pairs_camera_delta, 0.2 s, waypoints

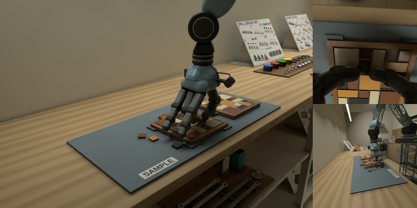R 136 50 812, 3 94 35, -75 25 -61, 15, tips 0 -21 158, 30 116 164, 0 17 160, -30 117 163. Camera 376, -3 -94 -35

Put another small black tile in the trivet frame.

position x=-1 y=+4 z=+1 grip=-4 thumb thumb_x=+0 thumb_y=+2 thumb_z=-1 index index_x=+0 index_y=+0 index_z=+0 middle middle_x=+0 middle_y=-1 middle_z=-1 ring ring_x=+0 ring_y=+2 ring_z=-2
